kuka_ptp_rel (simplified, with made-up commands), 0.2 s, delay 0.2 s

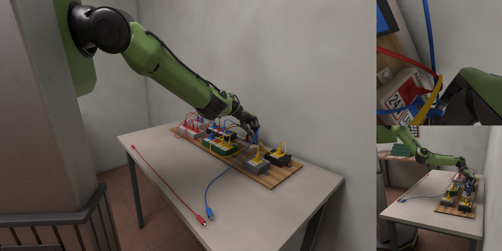R joints 9 50 65 -77 29, 348 -679 893, -57 -32 -76, 57 -81 -9, 2, tips 16 36 124, 16 60 126, 6 45 62, -10 37 59. Torso joints 785. Base. Camera -440 -342 1258, 93 -1 -36, -3 -100 -2

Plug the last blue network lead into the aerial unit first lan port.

PTP_REL {A1 -0.18, A2 -0.17, A3 -0.12, A4 0.85, A5 -0.39}
GRIP(0.0)
